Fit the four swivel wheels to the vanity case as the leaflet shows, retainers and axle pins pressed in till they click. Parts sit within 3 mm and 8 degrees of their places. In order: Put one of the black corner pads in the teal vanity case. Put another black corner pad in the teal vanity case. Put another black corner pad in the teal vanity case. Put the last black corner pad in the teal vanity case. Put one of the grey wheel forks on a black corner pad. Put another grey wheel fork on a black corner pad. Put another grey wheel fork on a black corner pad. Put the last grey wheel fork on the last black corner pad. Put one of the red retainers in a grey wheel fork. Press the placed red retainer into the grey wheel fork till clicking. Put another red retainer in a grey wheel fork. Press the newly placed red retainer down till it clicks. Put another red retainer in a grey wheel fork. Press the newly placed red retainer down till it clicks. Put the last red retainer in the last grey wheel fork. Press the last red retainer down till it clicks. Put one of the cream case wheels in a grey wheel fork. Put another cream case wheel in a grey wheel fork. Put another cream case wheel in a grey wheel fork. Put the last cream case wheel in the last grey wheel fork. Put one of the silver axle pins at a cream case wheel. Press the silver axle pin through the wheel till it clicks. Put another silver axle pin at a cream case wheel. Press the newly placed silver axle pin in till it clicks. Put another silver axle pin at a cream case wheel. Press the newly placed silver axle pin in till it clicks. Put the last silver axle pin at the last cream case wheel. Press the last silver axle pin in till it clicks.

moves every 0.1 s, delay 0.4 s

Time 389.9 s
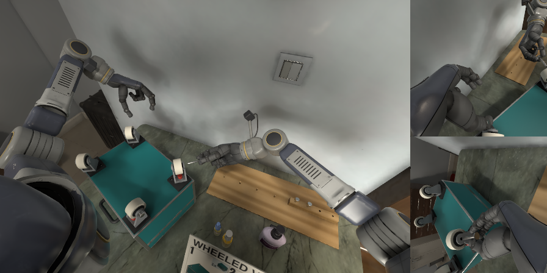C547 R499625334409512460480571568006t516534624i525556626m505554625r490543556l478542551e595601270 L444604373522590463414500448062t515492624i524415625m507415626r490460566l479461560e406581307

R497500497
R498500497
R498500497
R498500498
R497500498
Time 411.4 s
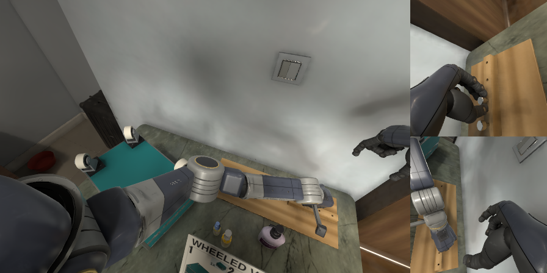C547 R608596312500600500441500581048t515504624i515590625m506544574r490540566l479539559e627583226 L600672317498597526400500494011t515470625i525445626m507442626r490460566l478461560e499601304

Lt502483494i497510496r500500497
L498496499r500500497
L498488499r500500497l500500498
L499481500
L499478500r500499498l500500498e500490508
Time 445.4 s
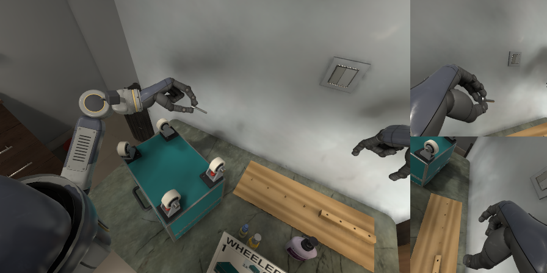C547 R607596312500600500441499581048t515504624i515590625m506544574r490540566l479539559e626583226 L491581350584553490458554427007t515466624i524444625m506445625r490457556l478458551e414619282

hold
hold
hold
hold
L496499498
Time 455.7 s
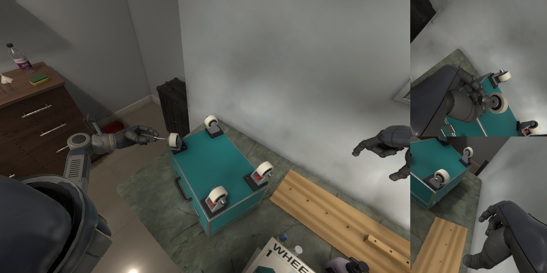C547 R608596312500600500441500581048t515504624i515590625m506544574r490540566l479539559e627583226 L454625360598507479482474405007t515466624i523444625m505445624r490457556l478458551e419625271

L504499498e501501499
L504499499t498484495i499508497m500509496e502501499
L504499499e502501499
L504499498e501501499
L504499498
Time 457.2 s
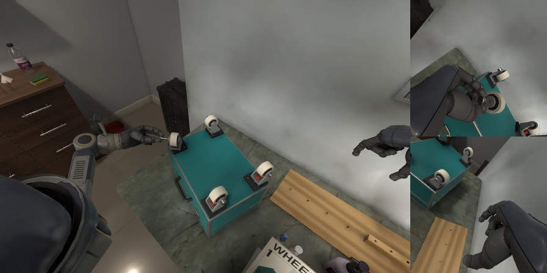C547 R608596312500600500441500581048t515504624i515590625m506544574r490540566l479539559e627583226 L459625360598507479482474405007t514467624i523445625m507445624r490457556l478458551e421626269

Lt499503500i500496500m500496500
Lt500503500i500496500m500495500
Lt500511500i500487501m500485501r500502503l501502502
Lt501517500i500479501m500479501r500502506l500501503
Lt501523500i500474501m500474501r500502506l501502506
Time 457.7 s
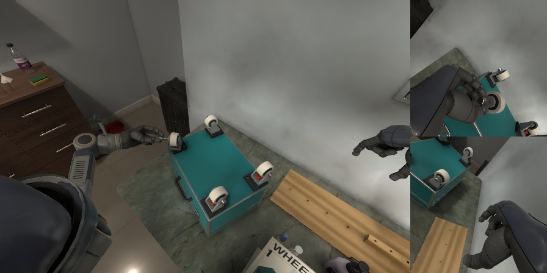C547 R608596312500600500441500581048t515504624i515590625m506544574r490540566l479539559e627583226 L459625359598507479482474405011t514470625i523443625m506444624r490457556l478458551e421626269

L499500499i500480500m500480500r500500502l500501504
Lr500500502
Lr500500502l500500502
hold
Li500499500r500500502l501500502
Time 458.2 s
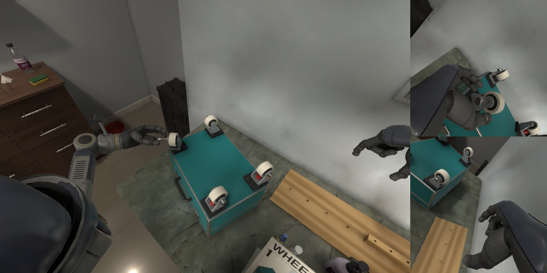C547 R608596312500600500441500581048t515504624i515590625m506544574r490540566l479539559e627583226 L459625359598507479482474405058t515491625i524417626m506417625r490460562l478460556e421626269

L499499499r500500502
L494495500502500501500
L489492500504501502500l500500501
L491491500509505506500
L497492500516508511500
L501491499520510514500
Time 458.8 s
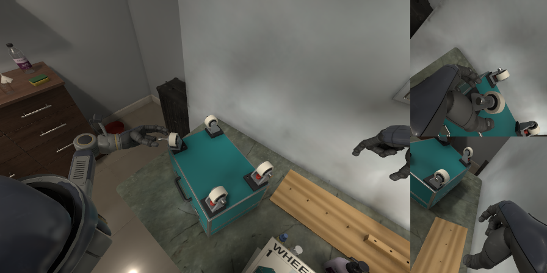C547 R608596312500600500441500581048t515504624i515590625m506544574r490540566l479539559e627583226 L459625359598507479482474405072t515497625i524410626m506410625r490459565l479461559e421626269

L503490497522510514500
L504490497523510514500e491491508
L505490496522511515500
L504491496522511515500
L504492496522510515500
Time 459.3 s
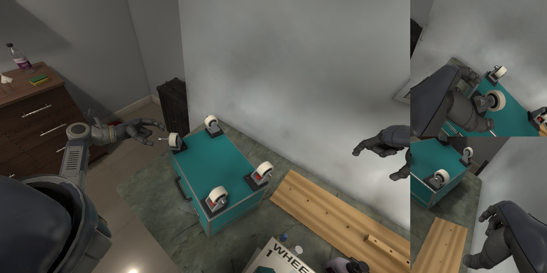C547 R608596312500600500441500581048t515504624i515590625m506544574r490540566l479539559e627583226 L456621359591530472472495404072t515497625i524410626m506410625r490459566l478461560e416622274

L505493496522510515500
L505494495522511515500
L505494494522511515500
L506494493523511514500e495497499
L507495493523511514500
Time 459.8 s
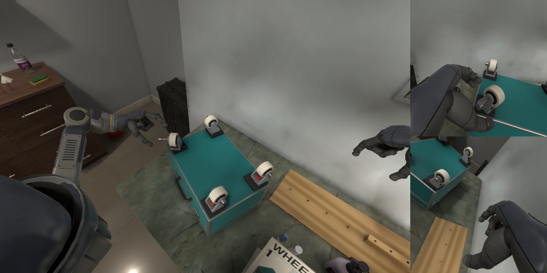C547 R608596312500600500441500581048t515504624i515590625m506544574r490540566l479539559e627583226 L458618358572565476451523416072t515497625i524410626m506410625r490459566l478461560e413619277

L506496493522510515500
L507497493522510515500
L508498492522511515500
L508498491522511515500
L507499491522511514500e501503492
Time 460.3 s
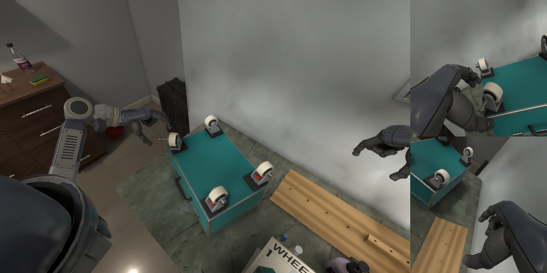C547 R608596312500600500441500581048t515504624i515590625m506544574r490540566l479539559e627583226 L460616356549587494430536439072t515497625i524410626m506410625r490459566l478461560e411617277

L508499490522510514500e502504490
L508500490522510515500e504506489
L508501490522511515500e506507488
L509501490522511514500e508509487
L508502490520510514500
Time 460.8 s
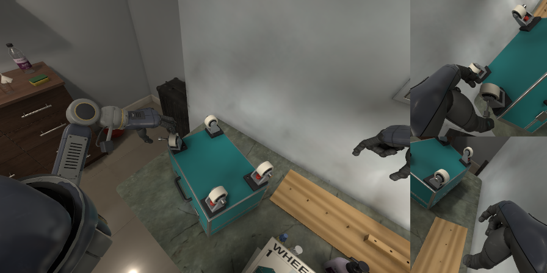C547 R608596312500600500441500581048t515504624i515590625m506544574r490540566l479539559e627583226 L464616353522593529409531473072t515497625i524410626m506410625r490459566l478461560e411619274

L507502491518509513500
L505501494515507510500
L503501496510505506500
L501501497505503503500
hold
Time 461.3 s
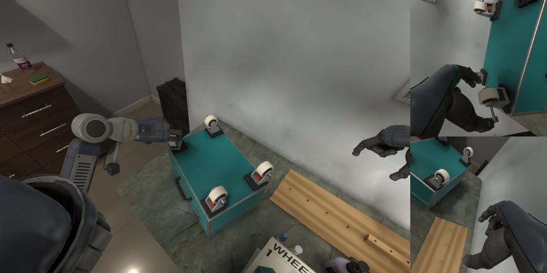C547 R608596312500600500441500581048t515504624i515590625m506544574r490540566l479539559e627583226 L468616350507579561400509499072t515497625i524410626m506410625r490459566l478461560e415623267

hold
hold
hold
L499500499
L498500499
hold
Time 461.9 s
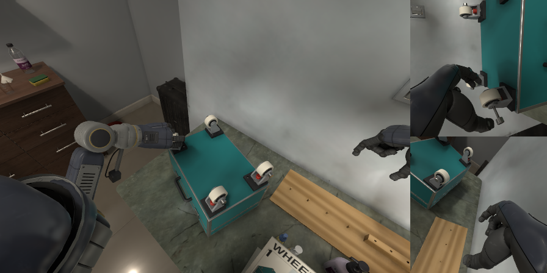C547 R608596312500600500441500581048t515504624i515590625m506544574r490540566l479539559e627583226 L469616349505570571400500507072t515497625i524410626m506410625r490459566l478461560e418626263

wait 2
Li500499500m500501500
Lt500504500i498495500m499512498
Lt500509500i495490500m498531483
Lt500513499i493487499m499543461
Lt500511498i494490498m501531456
Lm501514469
Lt500503499m501503487
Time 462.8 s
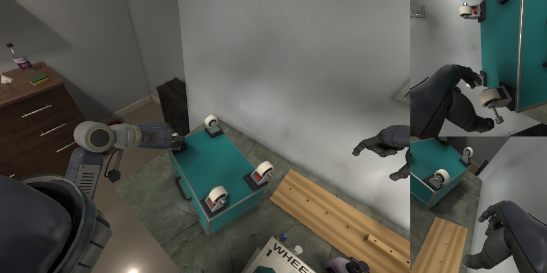C547 R608596312500600500441500581048t515504624i515590625m506544574r490540566l479539559e627583226 L469616349505570571400500507072t515498625i523408626m506413625r490459566l478461560e418626263

Lm500501495
hold
Lm500500499
L499502502t500495502i499505502
L499506506500501500500
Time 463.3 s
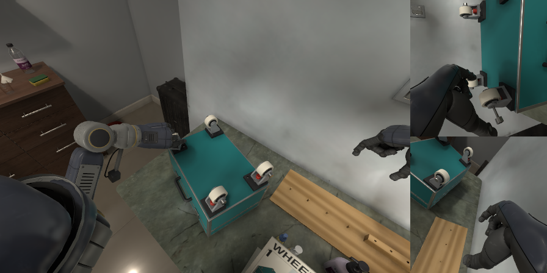C547 R608596312500600500441500581048t515504624i515590625m506544574r490540566l479539559e627583226 L469616349505570571400500507071t515511623i516394624m506456577r490459566l478461560e418626263

L499510510
L499513514500501500500
L500514514
L500512511
L500508507
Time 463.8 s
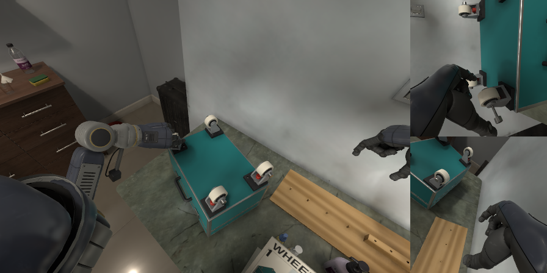C547 R608596312500600500441500581048t515504624i515590625m506544574r490540566l479539559e627583227 L469618350505570571400500507067t515509624i515398625m506456574r490459566l478461560e418626263

hold
hold
hold
hold
Lt500497500i500505500
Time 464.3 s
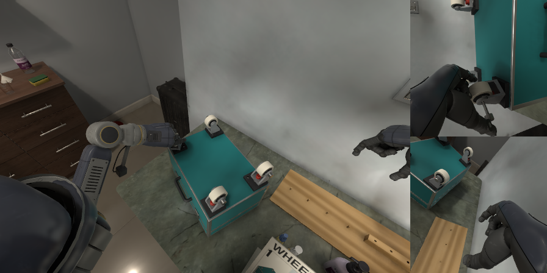C547 R608596312500600500441500581048t515504624i515590625m506544574r490540566l479539559e627583226 L469624357506571571400500508065t515507624i515399625m506456574r490459566l478461560e419626265

L499499499500501500500t500489500i500513500
Lt500489500i500512500
L499500499t500490500i500511500
Lt500497501i500505501
Lt501480501i502522500m500500497r500500498l501500498
L500499499t502458495i504542493r500500497l501500497
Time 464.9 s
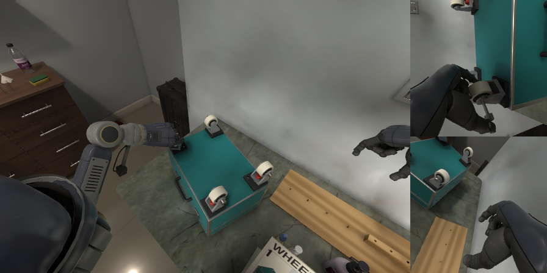C547 R608596312500600500441500581048t515504624i515590625m506544574r490540566l479539559e627583226 L469624357506571571400500509053t515500625i515408625m506456574r490459566l478461560e419626265

L502500499t504443486i506555483m500500497
L501500499t504450486i506552482m500500497r500500497l501500497
L498500499t506451477i509558470m500500497r500500497
L499500499t500503499i498504499m500500504r500500502l500500502
L501500498m500500505r500499504l500501503
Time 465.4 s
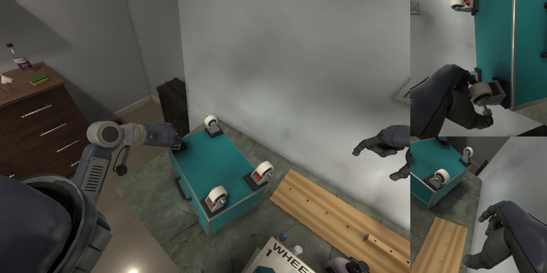C547 R608596312500600500441500581048t515504624i515590625m506544574r490540566l479539559e627583226 L469624357507571571400500509035t515487626i515417626m506456572r490460563l479461557e419626265

L502499498t501503499i500505500
L502499499i500506500r500500502l500500502
L502499499i500506500
L502500499
Lt500496500i500505500
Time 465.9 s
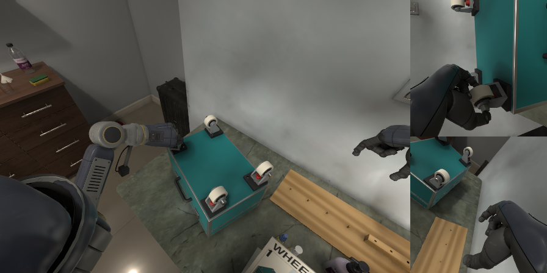C547 R608596312500600500441500581048t515504624i515590625m506544574r490540566l479539559e627583226 L471624357507571570400500509032t514485624i515420625m506456574r490459564l479461558e420626265

Lt500495500
Lt500494500
L500499499t500493500
hold
Lt501492500i501505499
L500500499500501500500
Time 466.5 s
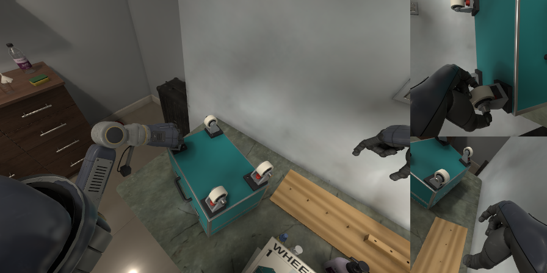C547 R608596312500600500441500581048t515504624i515590625m506544574r490540566l479539559e627583226 L472624357506571571400500509033t515487624i514423626m506456574r490460566l479461560e420626266

L499500499500504500500t501492500i501506499
L498500499500507500500t501491499
L497499500500510500500
L497499500500512500500t501490499e487489509
L497500500500513500500t501490499
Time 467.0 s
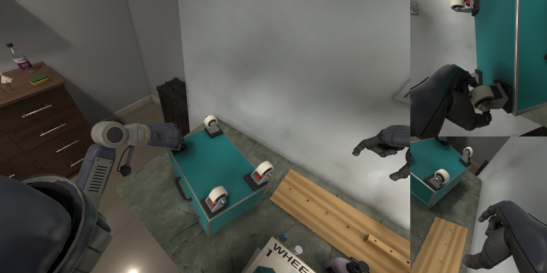C547 R608596312500600500441500581048t515504624i515590625m506544574r490540566l479539559e627583226 L472624357506571571400500509032t515486624i515422625m506456574r490460566l479461560e420626266

L496500500500513500500t501489499i500507499
L496500501500514499500
L497500501499514499500t501489499
L497499501499515500500t501489499i501508499
L497499501500516500500
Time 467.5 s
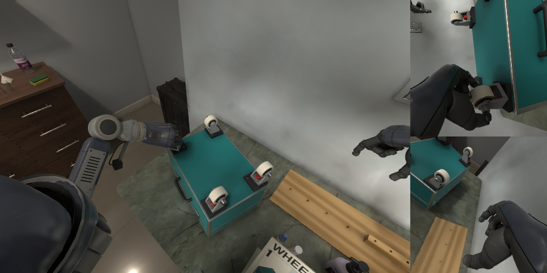C547 R608596312500600500441500581048t515504624i515590625m506544574r490540566l479539559e627583226 L471625357519571568404499528031t515486624i515422625m506456574r490460566l479461560e414622270

L497500502500515500500t502488499i501509499
L497500502500515500500
L497499502500515500500e494485520
L497499502500515500500t502488499i501510499
L498499502500514500500
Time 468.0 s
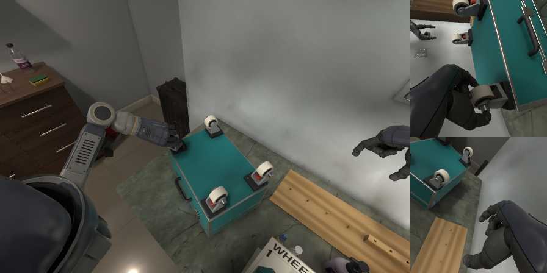C547 R608596312500600500441500581048t515504624i515590625m506544574r490540566l479539559e627583226 L470624358537571560415500553031t515485624i515422625m506456574r490460566l479461560e410616278

L498499502500513500500t501487498
L498500502500513500500i501511499
L498500501500512500500
L499500501500510500500i501512499
L499500501500509500500
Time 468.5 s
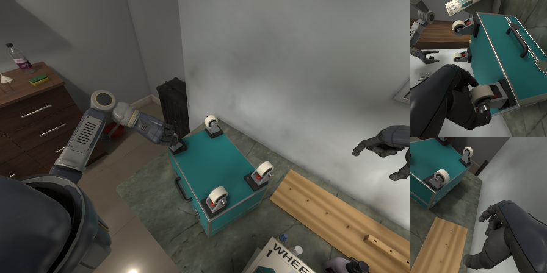C547 R608596312500600500441500581048t515504624i515590625m506544574r490540566l479539559e627583226 L469624359553571547433500575031t516484625i515421625m506456574r490460566l479461560e408609288

Li500513499
Lt501487499i500514499
L500499499500500500500i501514498
Li502514498
Lt501486498i502515498
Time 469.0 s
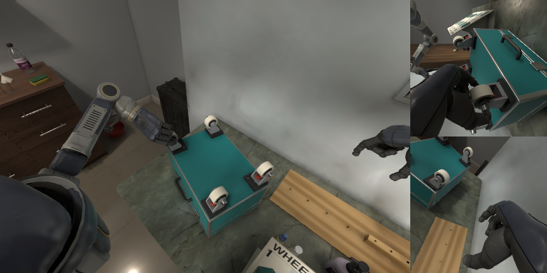C547 R608596312500600500441500581048t515504624i515590625m506544574r490540566l479539559e627583226 L469624360561571536449500586030t515484624i515421626m506456574r490460566l479461560e409604296

hold
Lt501490498i501510498
Lt501500500i501500500
Lt501503500i501497500
Lt500505500i500496500
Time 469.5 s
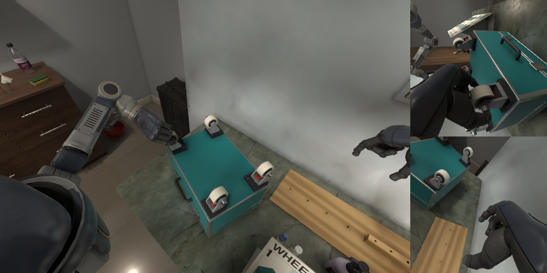C547 R608596312500600500441500581048t515504624i515590625m506544574r490540566l479539559e627583226 L468624360562571534452500588030t515484625i515422626m506456574r490460566l479461560e409603297

Lt500506500i500495500
Lt500508500i500493500
Lt500507500i500493500
hold
Li500497500
